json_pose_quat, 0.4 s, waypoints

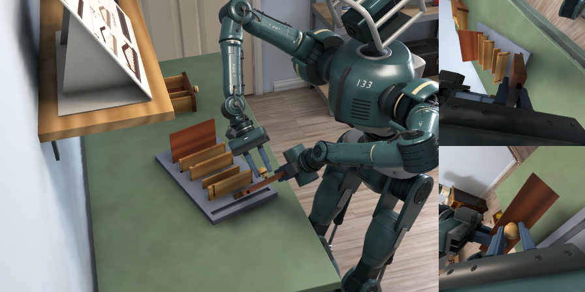R 427 -19 168, 1 70 -71, 76 -47 -45, 29. L 375 -1 140, 22 -69 -69, 0 71 -71, 16. Base. Camera 1258 1126 1281, -42 -70 -58, -83 55 -6
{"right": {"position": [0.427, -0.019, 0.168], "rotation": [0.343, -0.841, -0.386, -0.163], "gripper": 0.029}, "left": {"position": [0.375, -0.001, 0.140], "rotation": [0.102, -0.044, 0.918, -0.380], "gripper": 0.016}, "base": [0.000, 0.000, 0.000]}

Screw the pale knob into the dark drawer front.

{"right": {"position": [0.427, -0.018, 0.169], "rotation": [0.363, -0.892, -0.249, -0.106], "gripper": 0.000}, "left": {"position": [0.374, -0.002, 0.139], "rotation": [0.102, -0.041, 0.918, -0.381], "gripper": 0.001}}
